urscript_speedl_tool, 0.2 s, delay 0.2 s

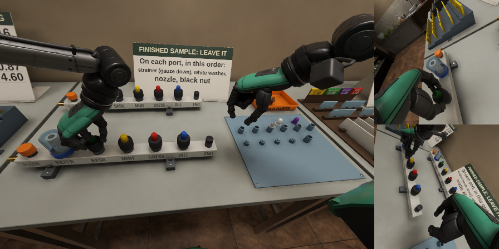R 148 236 281, 0 100 0, -81 0 59, 13, tips 15 27 124, 15 66 126, 7 43 74, -10 40 66, -22 39 59. L -238 315 250, 1 100 0, 92 -1 40, 30, tips 16 -24 124, 24 -70 125, 6 -68 124, -10 -43 56, -22 -42 51. Base. Head -19 36. Camera 408, 3 69 72, 100 -5 0

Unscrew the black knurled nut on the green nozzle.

speedl(in_tool([0.000, 0.000, 0.000, 0.00, 0.00, 0.00]), a=5) # right
rq_move(220) # right
set_thumb([0.000, 0.000, 0.000]) # right
set_index([0.000, 0.000, 0.000]) # right
set_middle([0.000, 0.000, 0.000]) # right
set_ring([0.000, 0.000, 0.000]) # right
set_little([0.000, 0.000, 0.000]) # right
speedl(in_tool([0.000, 0.000, 0.000, -0.02, 0.02, 1.05]), a=5) # left
rq_move(162) # left
set_thumb([-0.001, 0.009, -0.001]) # left
set_index([0.000, -0.010, 0.001]) # left
set_middle([0.000, -0.010, 0.001]) # left
set_ring([0.000, 0.000, 0.000]) # left
set_little([0.000, 0.000, 0.000]) # left
set_base([0.000, 0.000, 0.00])
set_head([0.00, 0.00])
